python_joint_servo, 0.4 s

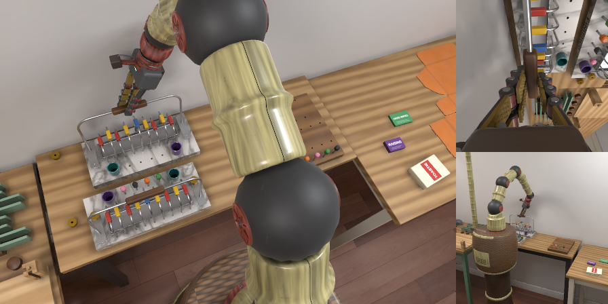R joints -4 34 28 77 37 47 62, 671 171 183, -4 44 -90, -100 -10 -1, 17. Torso joints 412. Base. Camera 85 142 1005, 40 -22 -89, -30 -95 10
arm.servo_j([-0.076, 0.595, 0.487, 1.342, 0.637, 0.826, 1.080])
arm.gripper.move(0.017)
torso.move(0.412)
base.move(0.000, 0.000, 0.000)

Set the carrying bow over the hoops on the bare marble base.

arm.servo_j([-0.077, 0.600, 0.490, 1.341, 0.641, 0.820, 1.074])
arm.gripper.move(0.000)
